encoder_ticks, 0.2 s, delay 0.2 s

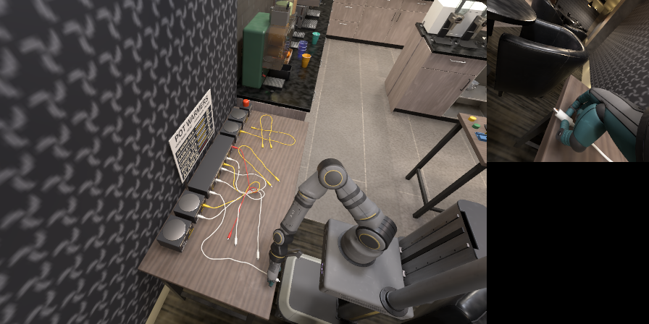R joints 27 50 41 126 -139 -11 64, 345 184 819, -11 2 -99, 20 98 0, 1, tips 14 28 90, 15 47 91, 5 37 55. Torso joints 593. Base. Camera 419 454 1850, 18 -62 -76, -95 -31 3
2355,2619,2510,3479,466,1918,2781,1,14,28,90,15,47,91,5,37,55,593,0,0,2048

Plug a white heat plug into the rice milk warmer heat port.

2360,2521,2530,3502,517,1887,2831,0,16,44,81,18,32,81,5,38,53,593,0,0,2048
